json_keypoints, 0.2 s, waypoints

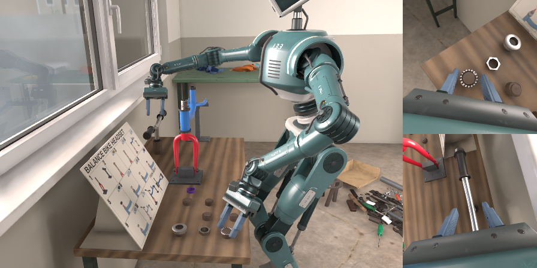R 578 -314 209, 10 45 -89, 97 -23 -1, 56. L 376 393 24, 52 26 -82, 45 -89 0, 50. Base. Camera 562 1264 662, -12 -93 -34, -99 14 -2
{"right": {"points": [565.9, -367.8, 315.5, 540.7, -305.1, 209.2, 614.6, -322.8, 208.5]}, "left": {"points": [314.0, 361.8, 121.9, 391.8, 361.4, 24.1, 360.6, 424.0, 24.0]}, "base": [0.0, 0.0, 0.000]}

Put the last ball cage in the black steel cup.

{"right": {"points": [566.4, -366.8, 315.8, 541.5, -304.3, 209.4, 615.4, -322.2, 208.7]}, "left": {"points": [314.2, 362.0, 122.1, 384.1, 377.3, 24.2, 368.7, 408.3, 24.1]}, "base": [0.0, -0.2, 0.001]}
